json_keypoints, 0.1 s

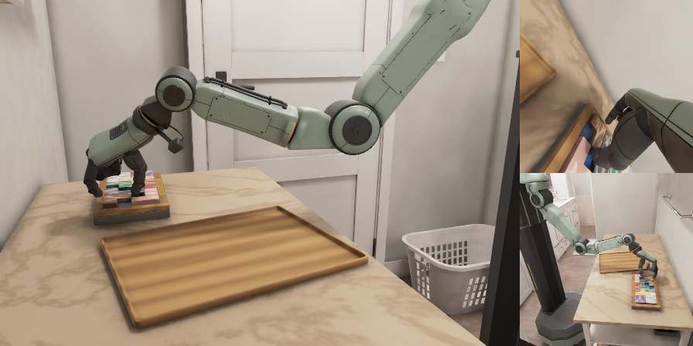R 803 55 58, 18 -44 -88, 94 35 2, 35, tips 20 19 149, 19 92 150, 8 54 76, -14 52 68. Base. Camera 455 892 316, 5 -97 -25, -100 -5 -1
{"arm": {"points": [781.5, 107.0, 164.1, 777.4, 44.9, 57.9, 829.3, 64.2, 59.0], "thumb": [19.5, 18.7, 148.6], "index": [19.0, 92.3, 149.8], "middle": [8.3, 54.2, 76.0], "ring": [-13.7, 51.6, 68.2]}, "base": [0.0, 0.0, 0.000]}

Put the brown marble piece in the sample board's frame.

{"arm": {"points": [776.7, 106.8, 190.0, 770.2, 43.8, 83.7, 826.7, 64.8, 84.9], "thumb": [19.6, 15.2, 148.5], "index": [19.1, 95.9, 149.8], "middle": [8.3, 54.2, 84.0], "ring": [-13.7, 48.6, 76.2]}, "base": [0.2, 0.0, 0.000]}
